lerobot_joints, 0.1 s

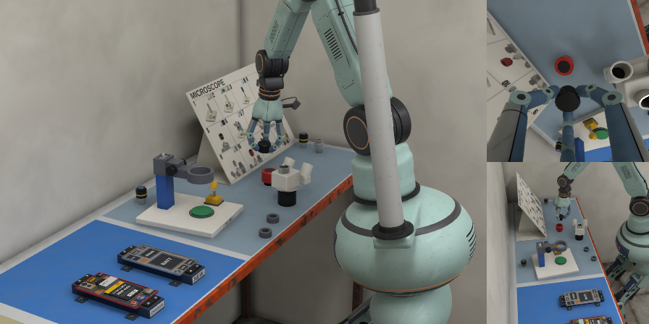R joints 39 18 119 14 30 -154, 326 -278 894, 10 -6 -99, -23 97 -9, 32, tips 0 -23 146, 20 11 146, -22 13 146. Torso joints 236. Base. Camera -305 1759 1683, 30 -88 -37, -95 -32 -1
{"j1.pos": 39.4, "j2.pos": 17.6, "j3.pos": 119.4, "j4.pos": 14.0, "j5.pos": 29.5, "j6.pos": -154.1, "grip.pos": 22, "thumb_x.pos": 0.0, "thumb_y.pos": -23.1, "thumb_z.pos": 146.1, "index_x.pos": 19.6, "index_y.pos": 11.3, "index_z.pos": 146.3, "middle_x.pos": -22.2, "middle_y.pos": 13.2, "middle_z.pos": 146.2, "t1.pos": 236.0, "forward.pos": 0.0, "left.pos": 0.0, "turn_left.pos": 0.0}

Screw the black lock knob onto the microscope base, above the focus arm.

{"j1.pos": 33.3, "j2.pos": 15.8, "j3.pos": 117.3, "j4.pos": 11.6, "j5.pos": 32.1, "j6.pos": -154.7, "grip.pos": 12, "thumb_x.pos": 0.0, "thumb_y.pos": -7.6, "thumb_z.pos": 139.1, "index_x.pos": 1.1, "index_y.pos": 0.8, "index_z.pos": 135.8, "middle_x.pos": -2.3, "middle_y.pos": 1.2, "middle_z.pos": 136.2, "t1.pos": 236.0, "forward.pos": -0.1, "left.pos": 0.0, "turn_left.pos": 0.0}
